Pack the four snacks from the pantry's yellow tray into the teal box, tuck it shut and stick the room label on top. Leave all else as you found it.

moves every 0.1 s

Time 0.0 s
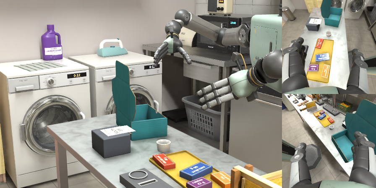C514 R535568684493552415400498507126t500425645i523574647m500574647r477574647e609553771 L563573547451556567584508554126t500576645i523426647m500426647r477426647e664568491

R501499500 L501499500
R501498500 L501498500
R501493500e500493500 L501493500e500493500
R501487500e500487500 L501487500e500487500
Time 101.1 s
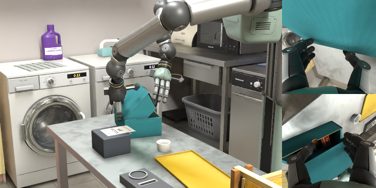C514 R519609663479585451511452413080t500451645i523548647m500548647r477551646e531516768 L475615659498586551514551415079t500549645i523451646m500452646r477452647e532513586

R513517500498513494500r500494501 L505503500499505502500
R510515501498509498500r500494500 L505503500500504502500i500503500
R505508500r500494500
Lt500501500
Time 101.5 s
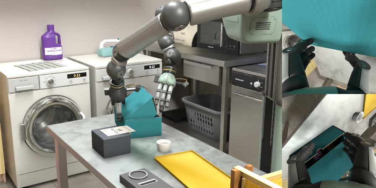C514 R523614663477584451497449414080t500451645i523548647m500548647r477548647e532522769 L475616660499586551508551414078t500548645i523451646m500452646r477452647e532513586

hold
L503501500500500500500i500503500
R500500500501501499500 Lt500502500
Lt500502501i500504501
R500500500r500498500
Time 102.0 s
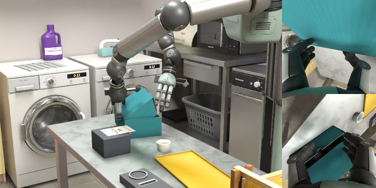C514 R523614663477585452496450414080t500451645i523548647m500548647r477547647e532522768 L475616660499586551508551414078t500549645i523451646m500452646r477452647e532513586

R501505500500502499500 L503502500499501501500t500502501
R503513499499505499500 L503503500499504502500t500502500
R505516499500506500500 L503504501499505503500
R507515500r500499500 L503504502499505504500
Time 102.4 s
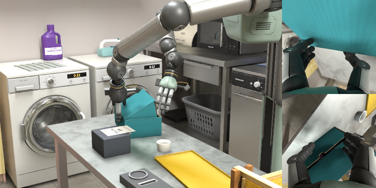C514 R524619663475585453492449414080t500450645i523548647m500548647r477546647e533526767 L476617660499586551503551414080t500550645i523451647m500452646r477452647e531513587

R508510501 L504505501498505505500i500504500
R507505502r500501500 L504505501498505505500
R509500502 L504506501498504505500t500499499i500505500
R514497503r500502500e501498503 L503507501498504505500i500506500
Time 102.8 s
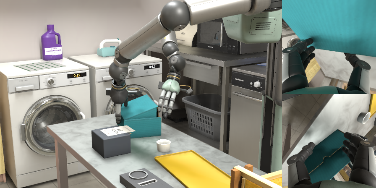C514 R527622664475585453491450414080t500450645i523548647m500548647r477546647e534528768 L476618661496587549494549413080t500551645i523450646m500452646r477452647e531513587

R516493506r500502500 L503508500498503504500i500506500
R514487510 L503508499498501504500
R510483516 L503507499498500503500i500507501
R505480521 L503503499
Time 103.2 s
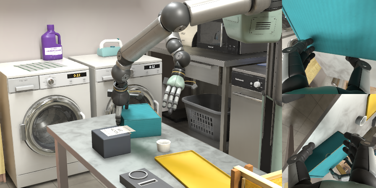C514 R532618667475585453491450414080t500450645i523548647m500548647r477548647e537525773 L476621661493587548490548413079t500550644i523451646m500452646r477452647e532514587

R500480525 L501493498i500507501
R496482528 L498480498i500507501e499483498
R497487523 L495476498i500503500
L498485498i500497499
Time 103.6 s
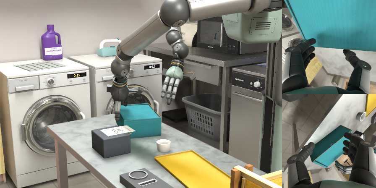C514 R532609679475585453491450414080t500450645i523548647m500548647r477548647e544518785 L475615661492588547490547412079t500550644i523457647m500452646r477452647e531509586

R501498501 Li500496499
R500500499500500500500 L500499499500500501500
R500500499 Li500498500
hold
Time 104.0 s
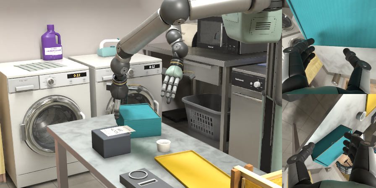C514 R531609680475585453491449414080t500450645i523548647m500548647r477548647e544518785 L475614661492588547489546412079t500550644i523453646m500452646r477452647e531508586

L501491500t500496500i500504500m500504500r500504500
L500477499t500492500i500508500m500508500r500507500
L501466497501498501500t500489500i500511500m500511500r500510500
L503460494502494502500t500490500i500512500m500512500r500511500
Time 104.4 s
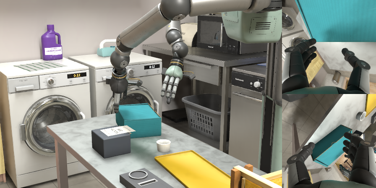C514 R531609680475584453491449414080t500450645i523548647m500548647r477548647e544518785 L475605661491587548490547412067t500544644i523459646m500459646r477458647e532503582

R499499500501499500500 L505468490503489503500t500490500i500512500m500512500r500512500
R494498502503498499500e491491493 L509485486505484505500t500490500i500512500m500512500r500512500e515497467
R489497503505497499500 L512498484506481507500t500489500i500512500m500512500r500512500
R488497503506497499500 L512501484506480507500t500489500i500511500m500512500r500512500
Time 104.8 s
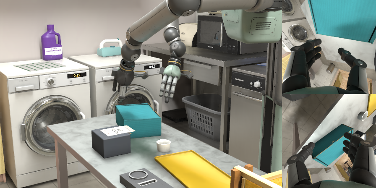C514 R530609681477586455492452413080t500450645i523548647m500548647r477548647e541515783 L477597656477584549503551414046t500534645i523471647m500471646r477470647e537501568

R487497505506497498500 L513501484507479507500t500489500i500505500m500505500r500505500
R485497507507496498500 L513501485507480507500t500494500i500505500m500505500r500505500
R482497507509496498500 L513501486506480507500t500496500r500504500
R481496507509496498500 L512502486506480507500t500500501i500501500m500500501r500501500e515516484
